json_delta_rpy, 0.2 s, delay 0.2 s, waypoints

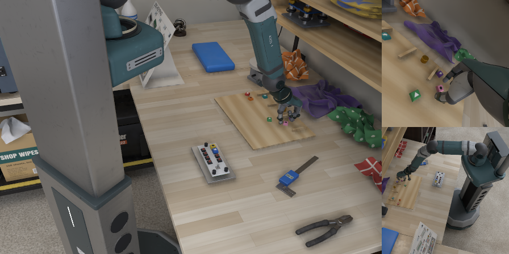R 627 -263 29, 4 6 -100, 85 -53 0, 20, tips 15 23 124, 15 71 125, 6 43 74. Base. Camera -430 -616 761, 64 49 -59, 62 -79 2

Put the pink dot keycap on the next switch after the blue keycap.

{"arm": {"position": {"x": -1.0, "y": -1.1, "z": -4.9}, "rotation": {"roll": 2.5, "pitch": -1.3, "yaw": -4.0}, "thumb": {"thumb_x": 0.1, "thumb_y": 0.1, "thumb_z": 0.0}, "index": {"index_x": -0.2, "index_y": -0.6, "index_z": -0.1}, "middle": {"middle_x": -0.4, "middle_y": 0.2, "middle_z": -1.1}}}
